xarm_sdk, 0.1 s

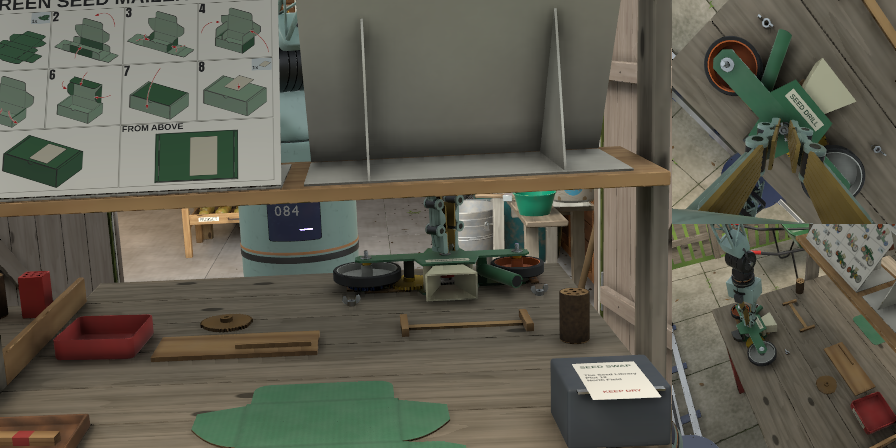R 571 316 939, 0 1 -100, 66 -75 -1, 15. Camera 2398 172 1363, -98 -3 -21, -2 100 -5
arm.set_servo_cartesian([570.7, 315.6, 939.3, -179.6, -0.1, 41.2])
arm.set_gripper_position(71)

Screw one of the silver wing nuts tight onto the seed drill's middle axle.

arm.set_servo_cartesian([570.0, 315.9, 939.3, -179.8, -0.1, 42.0])
arm.set_gripper_position(5)
